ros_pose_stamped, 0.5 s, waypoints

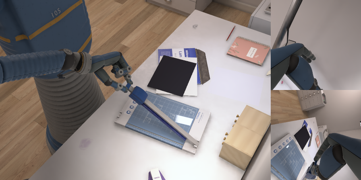R 558 -34 310, 67 12 -73, -18 98 0, 7, tips 27 53 197, 29 99 200, 11 72 102, -18 69 90. L 753 392 813, 65 -63 -42, -72 -70 -6, 154, tips 26 17 196, 37 -167 198, 7 -168 200, -22 -169 194. Camera 1137 -640 1275, -42 48 -77, 80 60 -6
right_pose: {position: {x: 0.5584, y: -0.0344, z: 0.3102}, orientation: {x: -0.082, y: 0.926, z: 0.034, w: 0.366}}
right_gripper: {position: 0.0071}
right_thumb: {thumb_x: 0.0273, thumb_y: 0.0526, thumb_z: 0.1968}
right_index: {index_x: 0.0290, index_y: 0.0992, index_z: 0.1996}
right_middle: {middle_x: 0.0114, middle_y: 0.0720, middle_z: 0.1015}
right_ring: {ring_x: -0.0184, ring_y: 0.0689, ring_z: 0.0903}
left_pose: {position: {x: 0.7532, y: 0.3916, z: 0.8127}, orientation: {x: 0.768, y: -0.343, z: 0.507, w: 0.186}}
left_gripper: {position: 0.1536}
left_thumb: {thumb_x: 0.0264, thumb_y: 0.0173, thumb_z: 0.1964}
left_index: {index_x: 0.0371, index_y: -0.1670, index_z: 0.1985}
left_middle: {middle_x: 0.0070, middle_y: -0.1677, middle_z: 0.1996}
left_ring: {ring_x: -0.0221, ring_y: -0.1686, ring_z: 0.1937}

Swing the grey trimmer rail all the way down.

right_pose: {position: {x: 0.4921, y: -0.0474, z: 0.1880}, orientation: {x: -0.088, y: 0.934, z: 0.030, w: 0.344}}
right_gripper: {position: 0.0000}
right_thumb: {thumb_x: 0.0276, thumb_y: 0.0712, thumb_z: 0.1910}
right_index: {index_x: 0.0327, index_y: 0.0769, index_z: 0.1919}
right_middle: {middle_x: 0.0114, middle_y: 0.0721, middle_z: 0.1015}
right_ring: {ring_x: -0.0184, ring_y: 0.0682, ring_z: 0.0900}
left_pose: {position: {x: 0.7531, y: 0.3915, z: 0.8131}, orientation: {x: 0.768, y: -0.343, z: 0.508, w: 0.185}}
